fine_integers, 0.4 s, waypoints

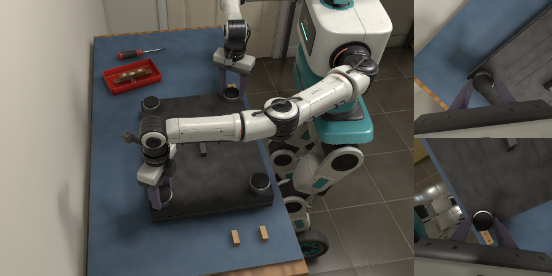R 373 56 91, -1 -1 -100, 90 -44 0, 58. L 593 475 91, 0 0 -100, -39 -92 0, 57. Base. Camera 487 1108 1020, -2 -67 -74, -100 2 1
37278,5615,9075,26608,16670,-114,5766,59269,47462,9086,30776,-6230,-12,5708,0,0,0

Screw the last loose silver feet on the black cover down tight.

37356,5717,8971,31317,2324,66,5267,59272,47465,9090,24302,-19895,-22,5312,-3,8,4
